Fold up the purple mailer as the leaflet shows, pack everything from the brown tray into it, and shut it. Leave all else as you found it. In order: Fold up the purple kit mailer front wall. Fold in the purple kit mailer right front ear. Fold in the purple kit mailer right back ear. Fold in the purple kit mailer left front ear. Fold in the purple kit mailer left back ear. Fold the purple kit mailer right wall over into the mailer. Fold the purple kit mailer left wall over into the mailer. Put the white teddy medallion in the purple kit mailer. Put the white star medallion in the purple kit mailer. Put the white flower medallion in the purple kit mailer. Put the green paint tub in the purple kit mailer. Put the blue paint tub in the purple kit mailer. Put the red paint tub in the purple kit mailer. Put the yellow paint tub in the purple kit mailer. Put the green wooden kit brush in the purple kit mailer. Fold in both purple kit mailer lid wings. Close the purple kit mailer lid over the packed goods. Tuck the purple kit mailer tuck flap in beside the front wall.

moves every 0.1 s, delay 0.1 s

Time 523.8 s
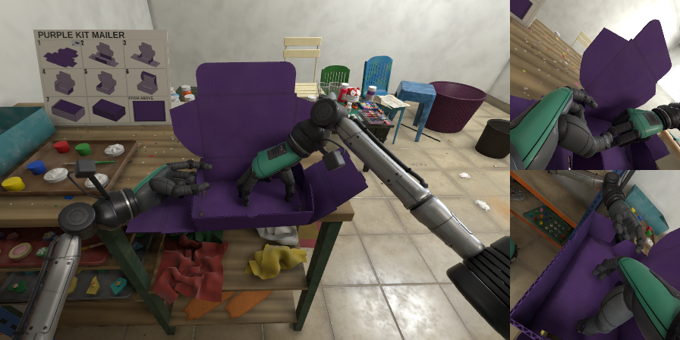C540 R508598342499600501400499493080t515499624i524594625m506594625r490540566l479539559e577573282 L474585342599512507508496400026t523475624i522412626m506456568r490460561l479461556e428606234 E498526

Lt500506501i502497499
Lt501509502i502495499
Lt500508501i502496499
hold
hold
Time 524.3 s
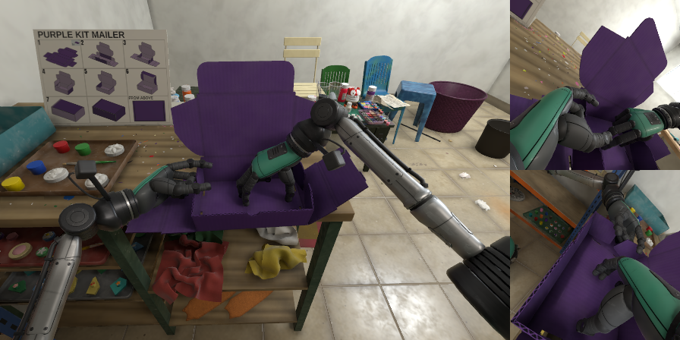C540 R508598342499600501400499493080t515499624i524594625m506594625r490540566l479539559e577573281 L474585342599512507508497400030t523477627i526408625m506456568r490460561l479461556e428606234 E498526

hold
Rm500501500
L500504501501500501500t491491498i489508500m500500506r500500505l500500504
L500505502503500502500i489514500
L500507503504501504500i491515500
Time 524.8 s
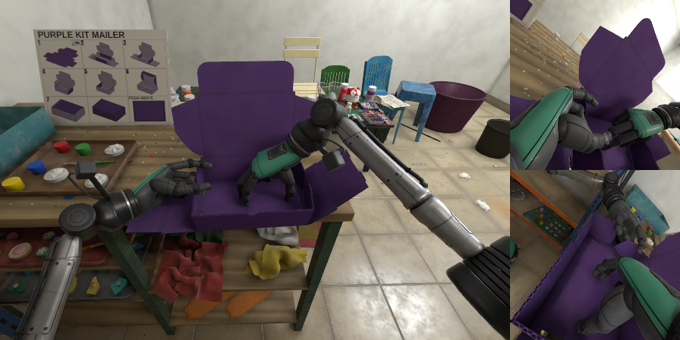C540 R508598342499600501400499493080t515499624i524594625m506595625r490540566l479539559e577573282 L474585342599513508508498400024t521473625i521411625m506457572r490460564l479461558e428606234 E498526

L500510504504501504500i496513500
L499510504504500504500i498512500
L499509504502500503500i499511500
L500508504501500503500t496500499i499503499
Rt503505500 Lt497486495i501515495m500500498r500499498l500500498
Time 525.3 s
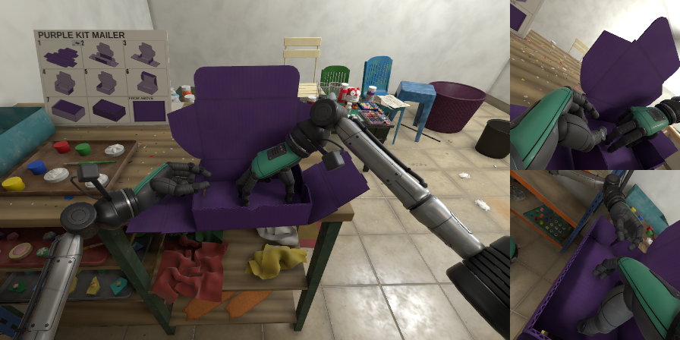C540 R508598342499600501400500493080t515499624i524594625m506595625r490540566l479539559e577573282 L473587343598518509508506400007t519466624i516432625m506456574r490460566l479461560e428606235 E498526

Rm501501501 Lt500474489i503525490m500500497r500500497l501500497
Lt501474488i503525489m500500497r500500497
R501510500 Lt501486493i502515494m500500497r500500497l501499497
Rt503506501 Lt500491496i500512496m500500497r500500497
Rm501500501 Lt499495498i498509497m500500497r500500497l500500498
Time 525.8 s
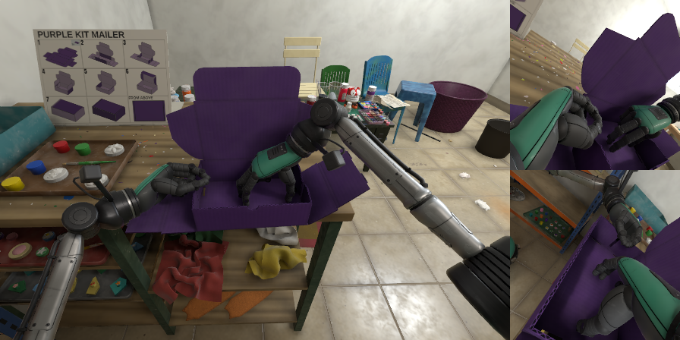C540 R508598342499600501400499493080t515499624i524594625m507595625r490540566l479539559e577573281 L473588344598520509507507401000t518453619i520444622m506456571r490460563l479461556e428606235 E498526

Lt499499499i499506498m500500497r500500497l500500498
Lt499503501i499502500m500500497l500500498
Rm500500501 Lt499506502i499499501m500500497r500499497l500499498
Lt498508502i499496501m500500497l500499498
Rt502505502m500499502 Lt498509503i499495501m500499498r499499499l500499499
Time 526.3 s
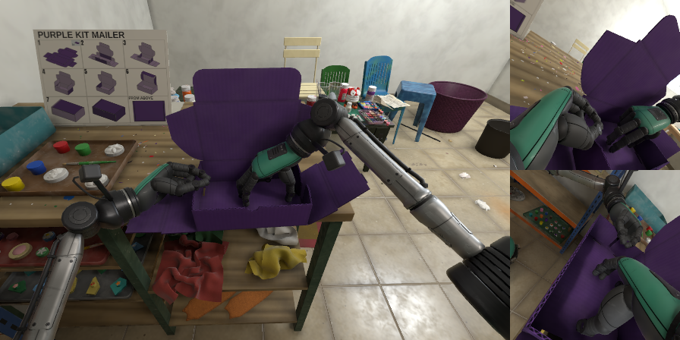C540 R508598342499600501400499493080t515499624i524594625m507595625r490540566l479539559e577573282 L473587344598519509507507401000t518456621i517443623m506456565r490459558l479460552e428606235 E498526

L500506500t497510503i498495501m500500501r499499501l500500501
L500508500498500500500i499495502m500500503r500499502l500500502
Rt502503501m500500501 L501509500t497509502i499496501m500501504r500500503l501501503
Rt500504501i500497501m500499500 L501510500t496509502i499496501m500500504r500501503l501501503
Rt500509501i500495501m500496500r500500498l500500498 Lm500500504r500501503l501501503
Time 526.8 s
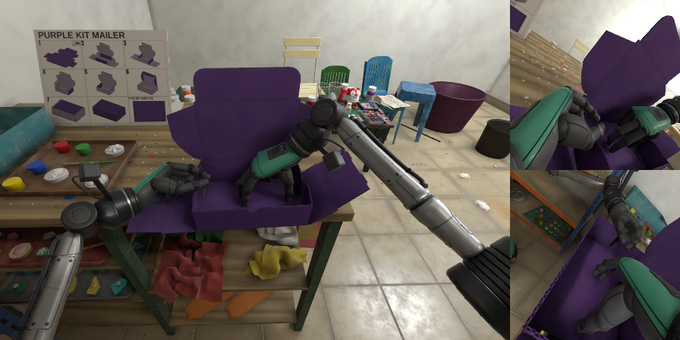C540 R508598342499600501400499492080t515499625i524594625m506594626r490540566l479539559e577573282 L473587344598519509508507401000t520459622i517439625m506457568r490459560l479460554e428606235 E498526

Rt501515500i499492500m500493499r500500497l501500497 Lr500500503
Rt501521500i499491500m500490499 Lt495510502m500500502r500500502l500500502
Rt501519500i500495500m500491499r500500497l501501497 Lm500500502
Rt501516500i500499500m500497500r500500497 Lr500500501
Rt501510500i500501500m500503500l500500498 Ll500500501
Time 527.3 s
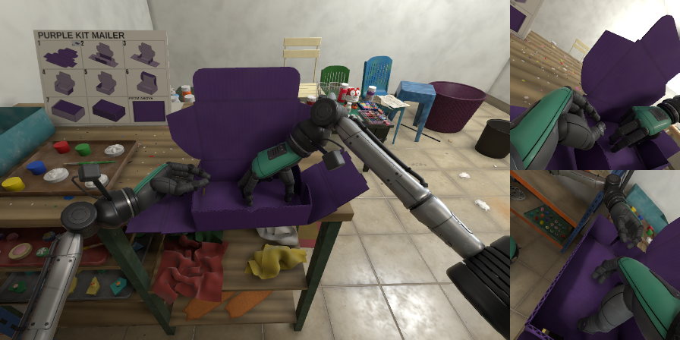C540 R508598342500600501400500493069t514502625i523588626m506585625r490540562l479540556e577573282 L473587344598520509508507401000t521459622i517438625m506457572r490459563l479460558e427606235 E498526

R499509500t501508500m500504500r500500498l500500498
R499504500t501503501i500503501m500506501r500500501l501500500 L501510501m500500501
R499496500t501497500i501508500m500508501r500500502l500499504 L501510502r500501501
R499482499t501493500i501510500m500509501 Li498496500
R500466499t501492499m500507500r500500502l500500502
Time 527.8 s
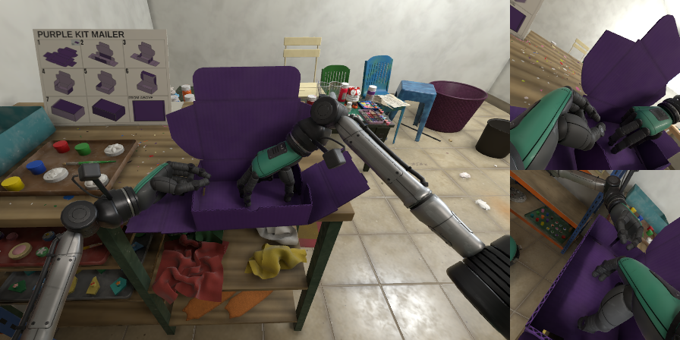C540 R508598341500600500400500493073t514503625i523591626m506592625r490540561l479540555e577573282 L473587344598520509507507401000t521460622i517439625m507457572r490459564l479461558e427606235 E498526

R500452498i500503499r500500502l500500502
R503447498r500500502 L501510501498500499500
R512452499r500500502
R525462501r500500502
R540474504
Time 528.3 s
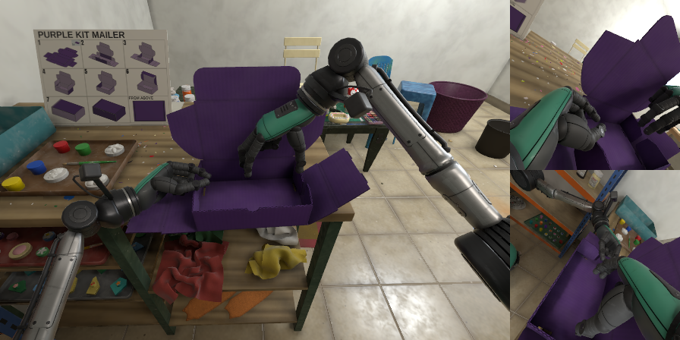C540 R511573340499600500400499493088t515495624i524598625m506599626r490540565l479539559e578564286 L473587344598519509508507401000t520461622i517439624m507457572r490460565l479461558e428606235 E498526

R551483505
R557488506
R552490505500499500500
R531494504
R510499502
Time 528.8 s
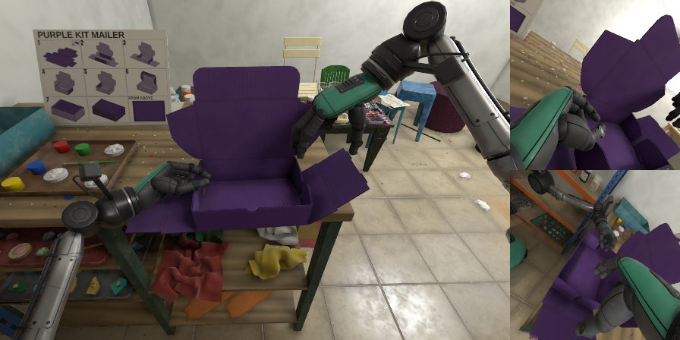C540 R537564342499600501400499492088t515495624i524598625m506599626r490540566l479539559e588559283 L473587344598519509508507401000t520461622i517439624m507457572r490460565l479461558e428606235 E498526

R500501502
hold
hold
R515507503499500507500
R531512504499500513500 L500510501499500500500
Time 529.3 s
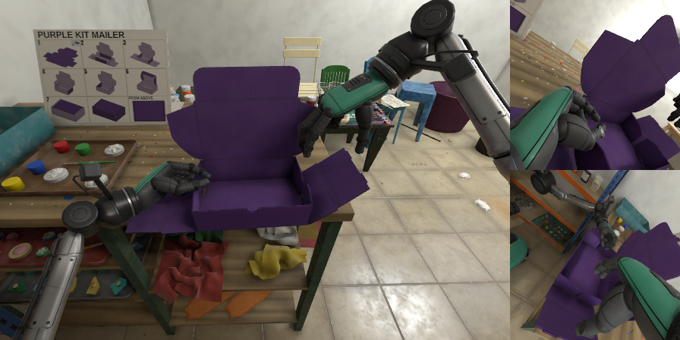C540 R538564342498600501400498492088t515495624i524598625m506599625r490540566l479539559e589559283 L473587344598519509508507401000t520461622i517439624m507457572r490460565l479461558e428606235 E498526

R540516504498501517500 L501510501500500500500
R540516504498501517500e518510483
R539517504499500516500 L500511501499500499500
R538516504499500516500 L500511501500500499500i499496501
R538517504498500516500
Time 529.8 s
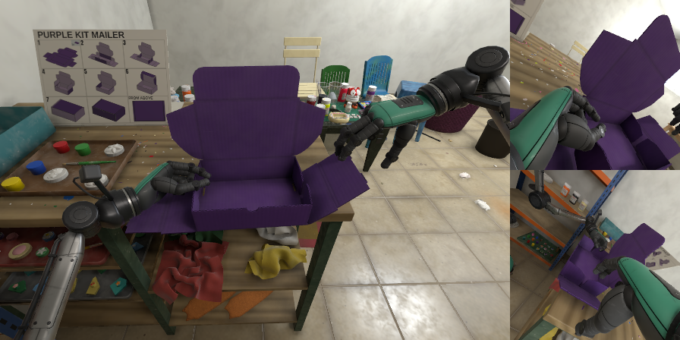C540 R557572343469595499405469492088t515495624i524598625m506599625r490540566l479539559e598564275 L473587344598519509508509401000t520461622i517439624m507457572r490460565l479461558e428606235 E498526

R536516504498500515500 L500511501499500500500
R522511503499500510500 L500510501499500500500
hold
R499501501
R499500501
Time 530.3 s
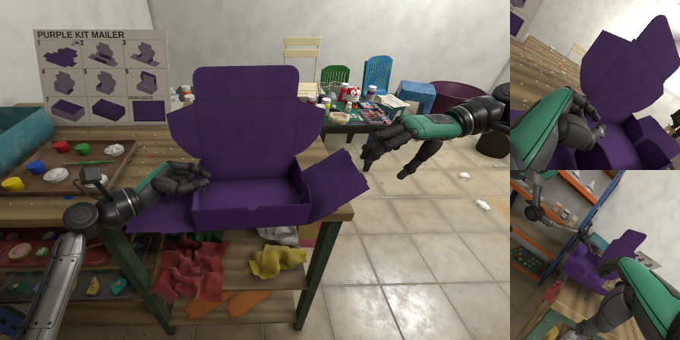C540 R568576344452588497412452493088t515495624i524598625m506599625r490540566l479539559e599566273 L473587345598520510508511401000t520461622i517439625m507457572r490460565l479461558e428606235 E498526

hold
hold
R501508502500500502500t500507500i500493500m500495499
R502515502500500504500t500513500i500487500m500489499
R503520501499500506500t500513500i500487500m500488500
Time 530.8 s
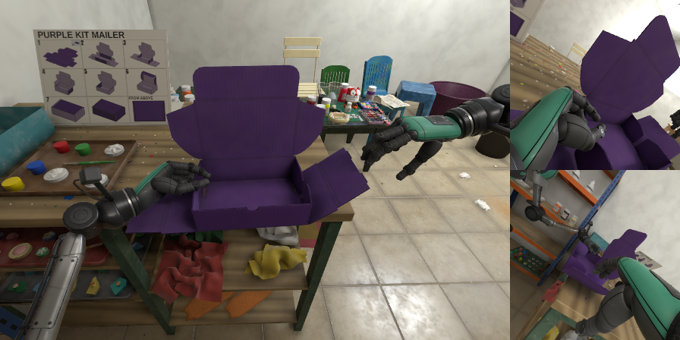C540 R568578344451587497413451493080t515499624i524594625m506596625r490540566l479539559e599566273 L473587345598519510508511401000t520461622i517439625m507457572r490460565l479461558e428606235 E498526

R503520501499500506500t500513500i500487500m500487500
R503519502499500506500t500505500i500494500m500488500
R501518502500500506500t500505500i500495500m500495500
R492512501500500507500t500503500i500497500m500496500
R482504499499500508500t500504500
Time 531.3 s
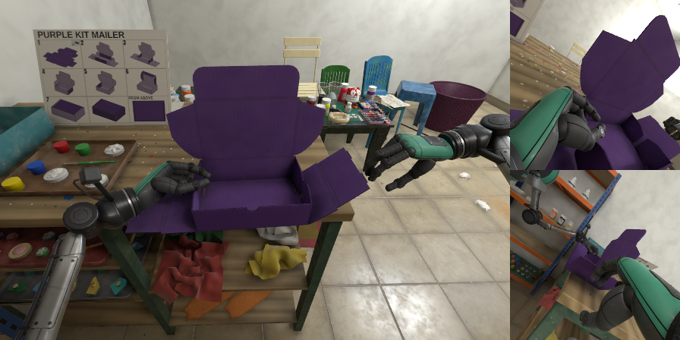C540 R569586345443582496418443494052t515512624i524580625m506579625r490540566l479539559e597569273 L473587345598519510508511401000t520461622i517439625m507457572r490460565l479461558e428606235 E498526

R475492499499500506500t500507500i500497500m500496500r500500499
R472484499499500504500t500501500i500499500m500500501r499500500
R472480500500500503500
R471481500500500503500i500501500r500500501e498506497
R469483499499500503500
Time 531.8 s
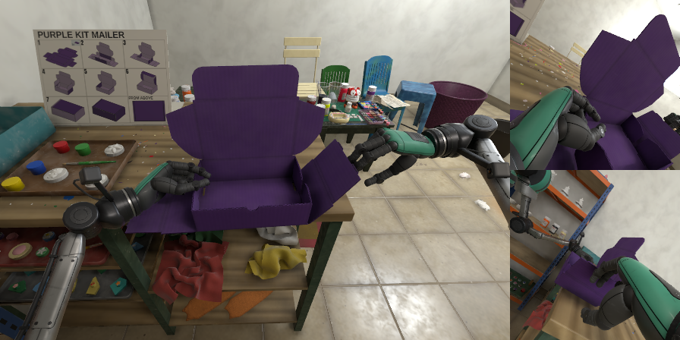C540 R556580343435576495425434494045t515517624i524576625m506577626r490540566l479539559e594574271 L473587345598519510508511401000t520461622i517439625m507457572r490460565l479461558e428606235 E498526

R468487499
R468490499500500500500m501501499
R469492499500500498500
R471495499500500496500
R472497499501500494500
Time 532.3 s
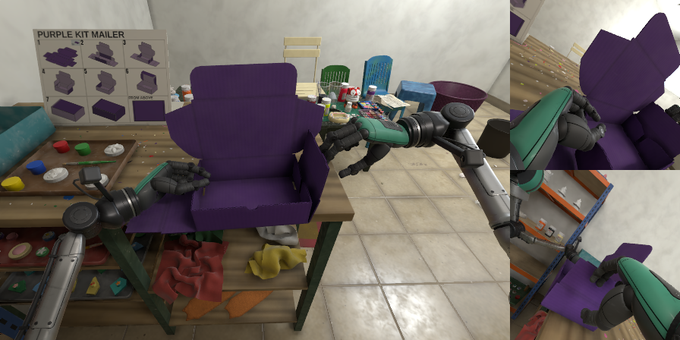C540 R539574342435576495425435494046t515516624i524577625m507577625r490540566l479539559e591577271 L473587345598519510508511401000t520461622i517439625m507457572r490460565l479461558e428606235 E498526

R473500499501500490500
R474502499501500487500
R477504500501500485500
R479507500501500483500
R482510500501500482500i500503501m499500501
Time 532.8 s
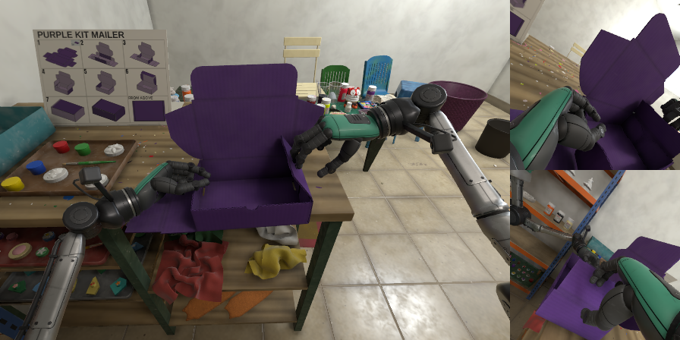C540 R527575341452588496412452493045t515516624i524575625m507577625r490540566l479539559e589576274 L473587345598519510508511401000t520461622i517439625m507457572r490460565l479461558e428606235 E498526

R485511500501500482500
R488512500501500483500i500504501
R490513501501500482500
R493513501502500482500
R495514501502500483500i500500499
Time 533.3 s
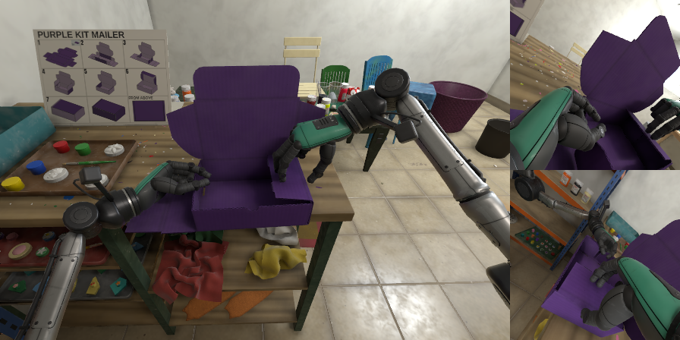C540 R523581341479598498403479492046t515516624i524578626m506577625r490540566l479539559e587571278 L473587345598519510508511401000t520461622i517439625m507457572r490460565l479461558e428606235 E498526

R499518501501500486500i500499499
R503520501500500491500
R503514501500500496500i500499500
hold
R500503501500500499500m501501500
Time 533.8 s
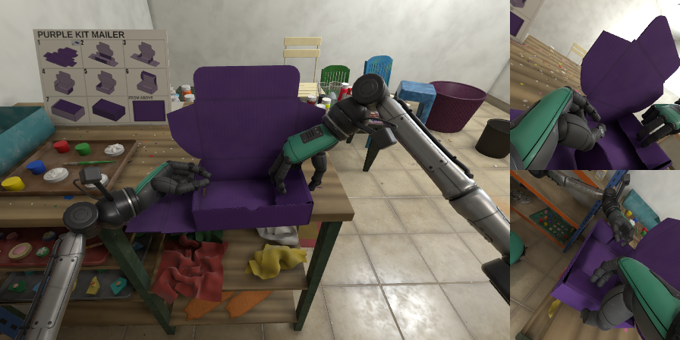C540 R523588341499600501400499492046t515516624i523578625m506577625r490540566l479539559e586570280 L473587345598519510508511401000t520461622i517439625m507457572r490460565l479461558e428606235 E498526

hold
Rt500503500i500498500
R502502501t500505500i500496500
R503503500i500499500
R504503500499500499500t500504500i500501500
R504503500500500497500t500504500
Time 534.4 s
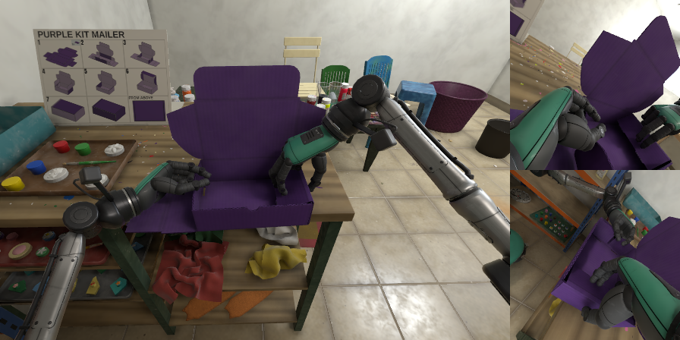C540 R524589341500600501400500492043t515520624i524577625m507579625r490540566l479539559e586570279 L473587345598519510508511401000t520461622i517439625m507457572r490460565l479461558e429606235 E498526

R504504501500500496500m500499500
R504504501500500496500t500503500m500499500
R503504501500500496500t499503500i501500500
R503504501500500496500t499503500i501500500
R502504501500500496500t500503500i500500501
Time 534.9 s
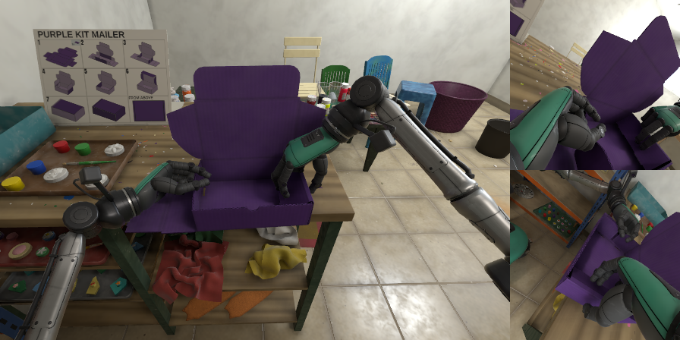C540 R525590341506600501400506492040t515525624i524579625m507580625r490540566l479539559e586569280 L473587345598519510508511401000t520461622i517439625m507457572r490460565l479461558e429606235 E498526

R502503501500500496500t500503500i499500500
R501503501500500497500t500503500
R501503502500500497500t500503500i500499500
R501503502t500503500i501500500
Rt500503500
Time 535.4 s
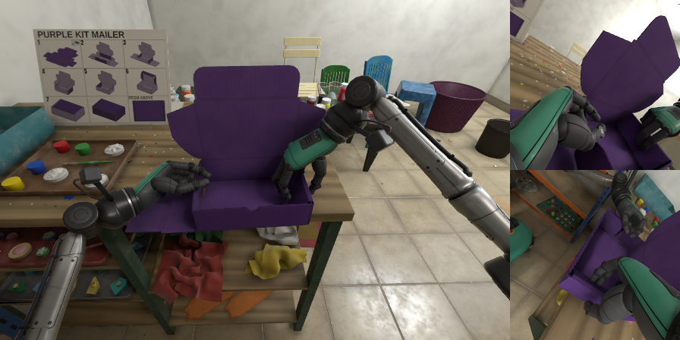C540 R526591341511599501401512493035t515529624i523580625m507580625r490540566l479539559e586568280 L473587345598519510508511401000t520461622i517439625m507457572r490460565l479461558e428606235 E498526

R500502501
Rt500502500
Rt500502500
Rt500503500
hold
R501502501t500502500
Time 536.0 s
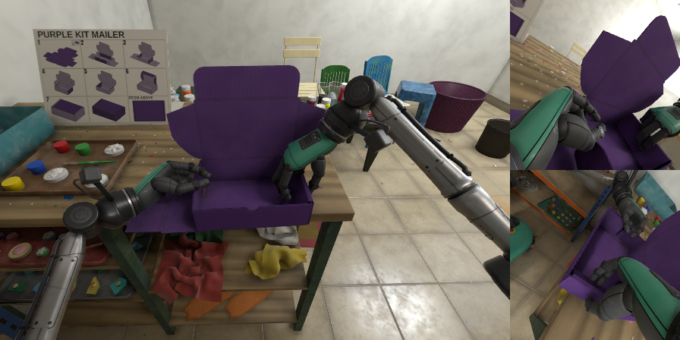C540 R526591341512599501401512493031t515534624i524580625m507580625r490540566l479539559e586568280 L473587345598519510508511401000t520461622i517439625m507457572r490460565l479461558e428606235 E498526

Rt500503500
hold
Rt500501500
Rt500505498i499496500m500496499r500500499
Rr500500498l500500499
Rt500505498i499496500m500495500l500501498
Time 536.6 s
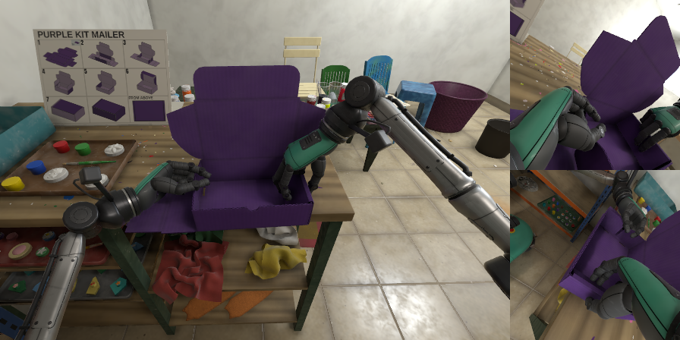C540 R527591341512599501401512493028t515536624i524580625m507580625r490540566l479539559e586568280 L473587345598519510508511401000t520461622i517439625m507457572r490460565l479461558e428606235 E498526

Rt501506498i500496500m500496500r500501498
Rt501507498r500501498l501500498
Rt501508497i500496499m499496499r500501498
R499501501t501509497i500495499m499495499l500500499
Rt501510497r500500498
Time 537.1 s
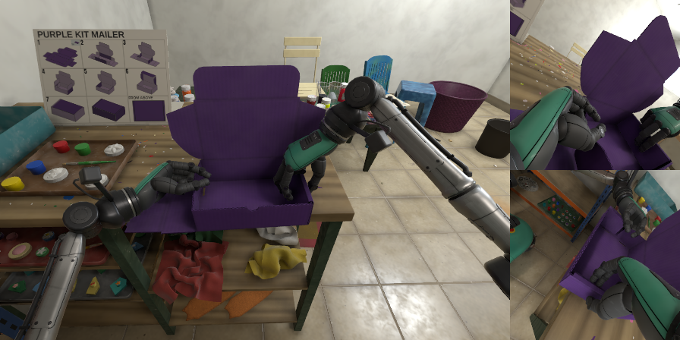C540 R527591341512599501401512493025t515538624i524577625m506577625r490541563l479539557e586568280 L473587345598519510508511401000t520461622i517439625m507457572r490460565l479461558e428606235 E498526

Rt501511497i499495500m500495499l500501499
Rt501512496m500494499
Rt501514495i499494499m500494498
Rt501515494i500493498m500494498l500500499
Rt502516494i500494499m500494498r500501499
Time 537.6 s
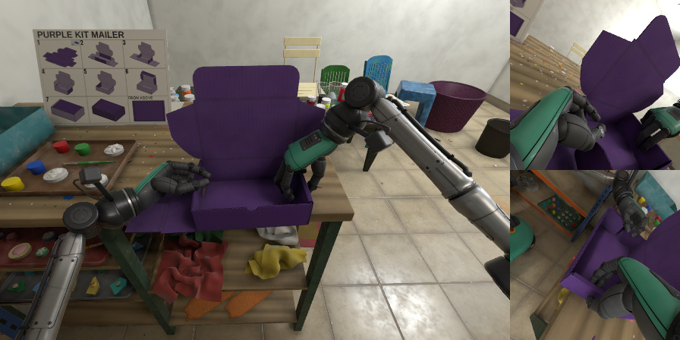C540 R527591341512599501401512493020t515539623i523574625m506574625r490541561l479540555e586569280 L473587345598519510508511401000t520461622i517439625m507457572r490460565l479461558e428606235 E498526

Rt502517493
Rt502518493i499494499m500494499
Rt502519493i499493499r499500499l500500499
R499500501499500504500t502520492i499492499m500493499
R501498502499500508500t502521491m500492498r500500499e506501496
R502498502499500510500t502522490i500491498
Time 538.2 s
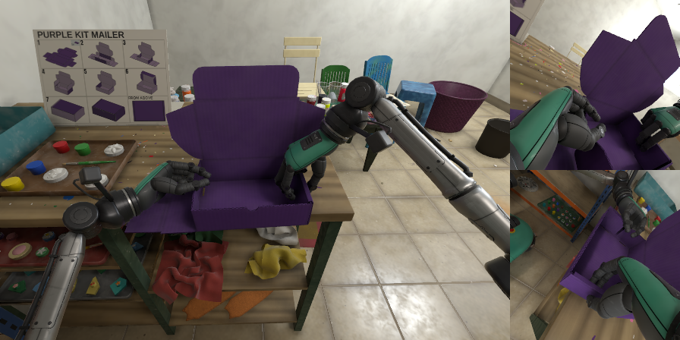C540 R527591341510599501401511493018t515540623i523573625m506573625r490542559l478540554e586569280 L473587345598519510508511401000t520461622i517439625m507457572r490460565l479461558e428606235 E498526

R501498501499500511500t502523490i499489498m500489497r500501499l501501499
R501499501499500512500i499488497m499488496
R501499501499500512500t502523489r500500499
R500499502500500508500t503524489i499488497m499488496r500500499l500500499
R499500502500500504500
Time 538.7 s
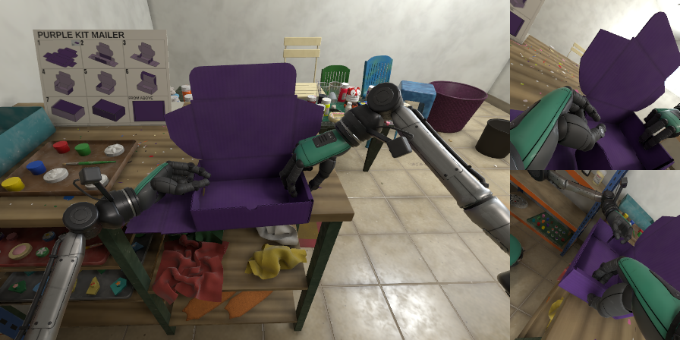C540 R528590341491600499401491492014t515543623i523572625m506572625r490542558l479541553e589571276 L473587345598519510508511401000t520461622i517439625m507457572r490460565l479461558e428606235 E498526

R498500501t503524488i499487497m500487495
Rt503525487i499486496m500486495r500500499
hold
R499500501499500505500t503527486i498485496r500501499l500501499
R500499501499500510500t503528485m499485494
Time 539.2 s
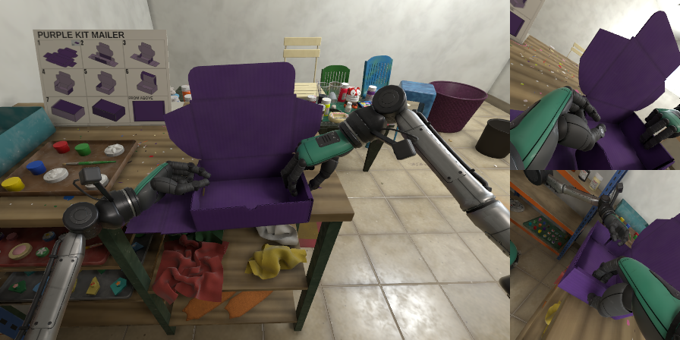C540 R528590341488599500401488492013t515543623i524572625m506572625r490542557l478541552e590572276 L473587345598519510508511401000t520461622i517439625m507457572r490460565l479461558e428606235 E498526

R500498501499500512500
R500498501499500512500
R500498502499500509500
hold
Rt504526486r500500499
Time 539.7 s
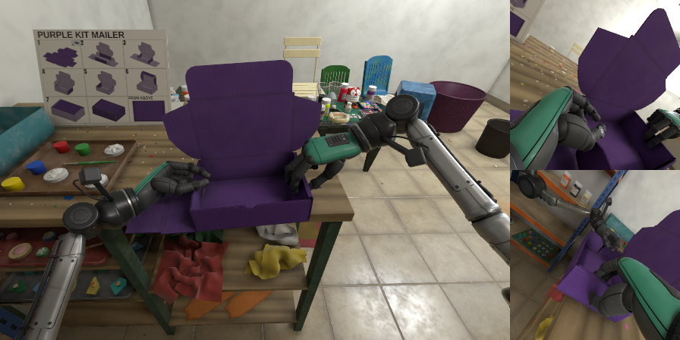C540 R528589341472596498404472493011t515545622i523571625m506571625r490543557l478542551e590575273 L473587345598519510508511401000t520461622i517439625m507457572r490460565l479461558e428606235 E498526

hold
R498500501499500500500t503523488i499488497m500488495
R497500501500500495500t502516493i499492498m500492497
R496500501500500490500t501511495i500495498m500494497
R495501500500500486500t501508497i500496499m500496498
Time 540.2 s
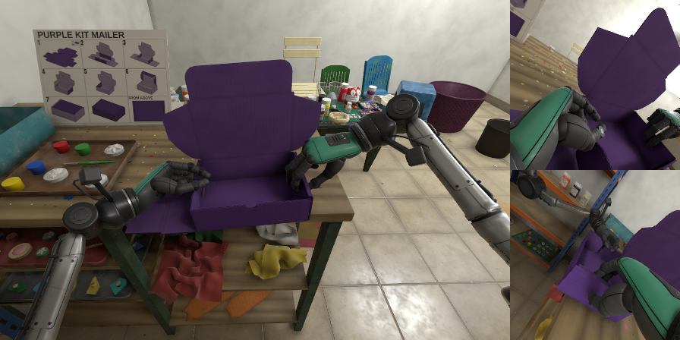C540 R528589341474597499404474492010t515545622i523570625m506570625r490543556l478542551e590575274 L473587345598519510508511401000t520461622i517439625m507457572r490460565l479461558e428606235 E498526

R494503500501500484500t500506498i500497499m500497498
R494504500501500484500t500505498i500499499m500498499
R495503501500500484500t500505498i500501500m500499500
R495502501500499486500t500505498m500501500
R496502501501499487500t501507498i500500501
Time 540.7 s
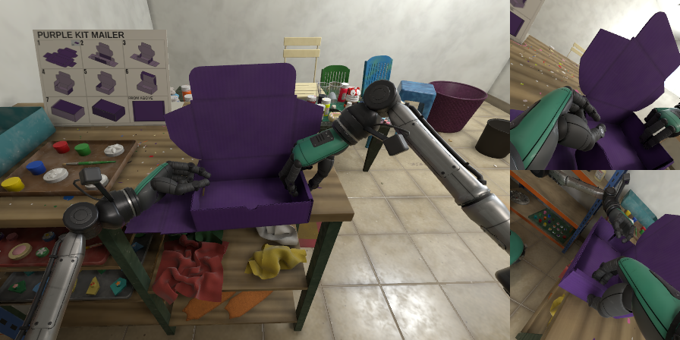C540 R527590341500600500400500493013t515541623i524570624m506570624r490543556l478542551e588570278 L473587345598519510508511401000t520461622i517439625m507457572r490460565l479461558e428606235 E498526

R497501500501500492500t501506498
R497500500t501507498m500499501
R498500501500500499500
hold
Rt501510496i500498499m500498499
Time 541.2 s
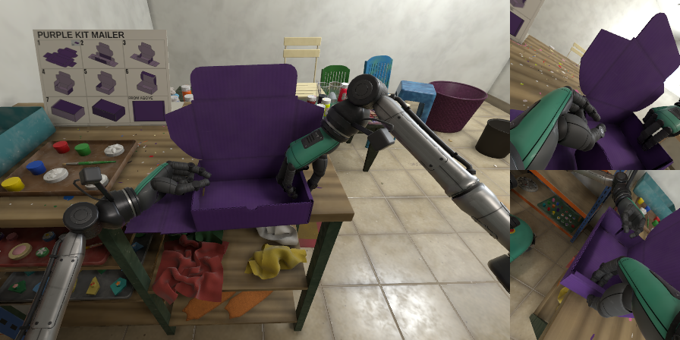C540 R527590341512599501401512493014t515541624i524570625m506570624r490543556l478542551e587568280 L473587345598519510508511401000t520461622i517439625m507457572r490460565l479461558e428606235 E498526

R498501501t502520491i499492498m500493497r500499501l501499501
Rt504531483i498486496m499487495
Rt505532482m499487495
Rt505532483r499501499l500501499
Rm500488496
Ri499488497
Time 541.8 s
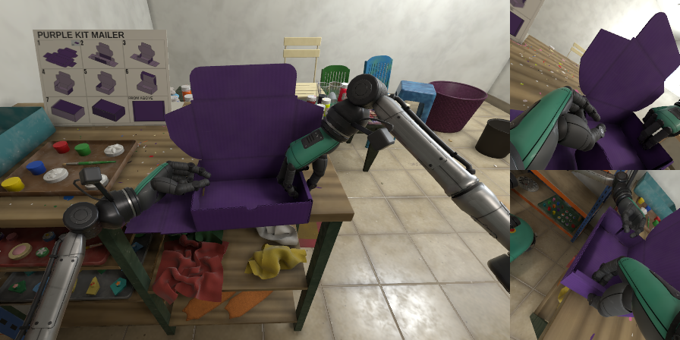C540 R528590341512599501401512492008t515544623i523567624m506567623r490543557l478542551e587568280 L473587345598519510508511401000t520461622i517439625m507457572r490460565l479461558e428606235 E498526

hold
Rt504529484m500491497
Ri499490497
R497504501
R497508501
R497510501
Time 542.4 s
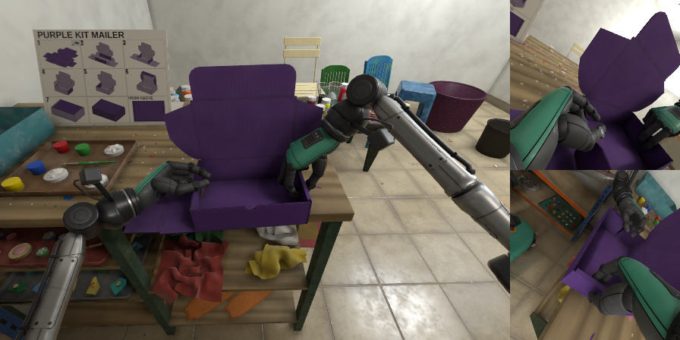C540 R528591341512599502401513492004t515546623i523565624m507565623r489543556l478542551e587568280 L473587345598519510508511401000t520462623i517438625m507457572r490460565l479461558e428606235 E498526

R497509501
R497511501
R497512501
R497514501
R497515501
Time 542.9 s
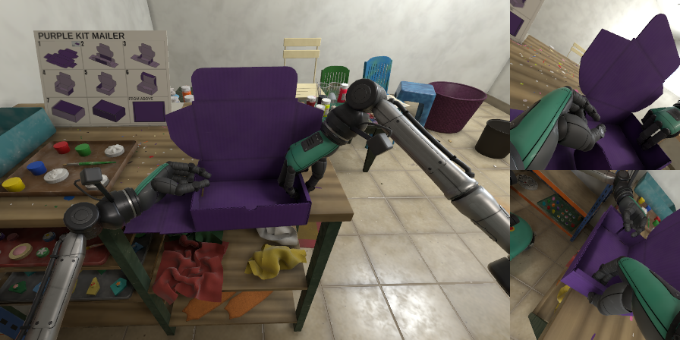C540 R527592341512599503401512492004t515545623i523564624m507564623r489543556l478542551e587568280 L473588345598519510508511401000t520462622i517438625m506457573r490460565l479461558e428606236 E498526

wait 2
R497511501t502519491i499494498m499494498 L500505501t495508502i498496500
R497507501t500503499i500499500m500499500 L500500501t495513502i498493500m500500501l500500501
R497500501498500500500t500499500i500501500m500501500 L499495501498500499500t495519502i498488501r500500501
R497491500498500502500t500499500i500502500m500502500 L498491499496500499500t497519501i499487500m500500501
R497474500499500505500t500500499i500503500m500503500 L495486495493500498500t497516500i499489500
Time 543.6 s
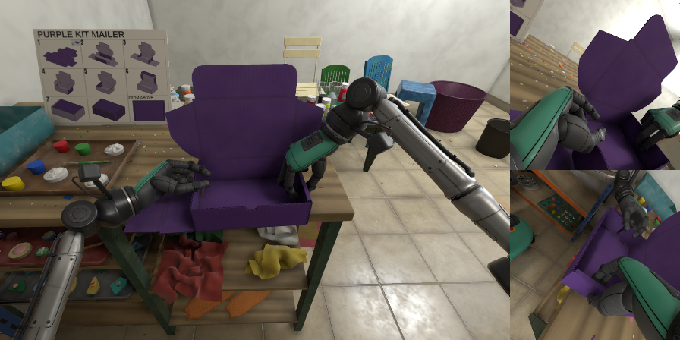C540 R527592341512599502401512492006t515543623i523564624m506564623r489543556l478542551e587568280 L473586344598520509508510401006t518466624i516434625m507456573r490460565l478461559e428606235 E498526

R496460499499500508500t500499499i500503500m500503500 L491482490491500498500t499510500m500500501
R487461498499500507500t500488500i500508501m500508501r500499502l500499502 L482483488492500501500t500503500i500499500
R475472498499500505500t500477502i501515502m500514502r501497504 L472486489495500505500t500499500
R462485498500500503500t500474502i501519502m500518502r500499505l501498505 L461489492499500509500
R458497498t500476501i500520501m500519501r500499503l501499503e481497509 L457492492503502513500
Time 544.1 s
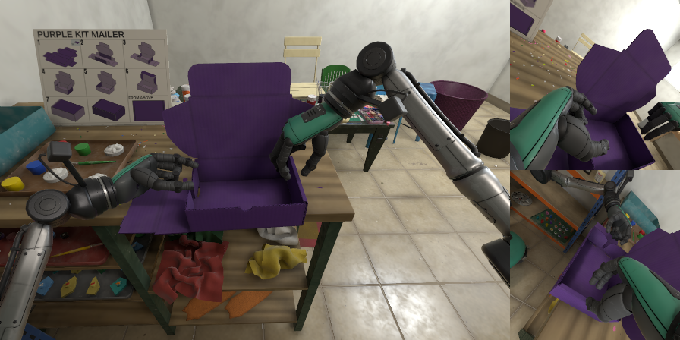C540 R521576340501600500400501492028t515531624i523575625m506575624r490542558l478541552e583564283 L466578340597522507508498400031t515485624i515422625m507457575r490460566l478461559e420604234 E498526

R469509499t500479500i500519500m500519501r500500502l501498504 L468494492507506517500
R485518500t500484499m500513500r500500502l501498503 L482496492509510521500
R496523501i500505499m500505499r500500502 L491497492510512522500
R499525502i500499500m500499500r500500502l500500502 L493498492510512523500
R499525502500500501500t500499500i500497500m500497500r500500502 L494499492510512523500
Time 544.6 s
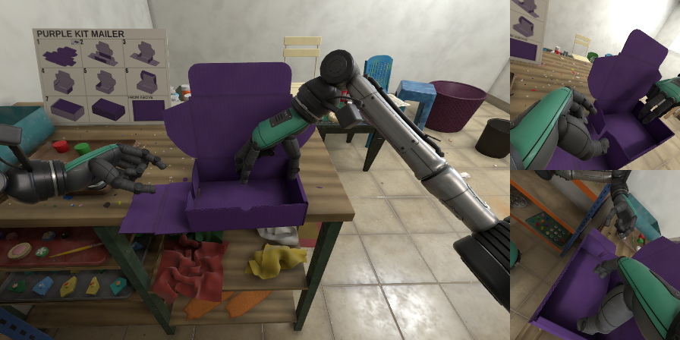C540 R508581340500600500400500492084t515500624i524600626m507599625r490541563l479538558e578566285 L452576335586550501495510401029t515484624i515422625m507456575r490460566l478461559e407596236 E498526

R498525502i500496500m500496500r500500502 L494499492510512522500
R498523502i500496500 L494500491511512522500
R498522502r500499501 L495501489512511522500
R499518501 L495508483515509520500
R500514500 L496515478518508517500
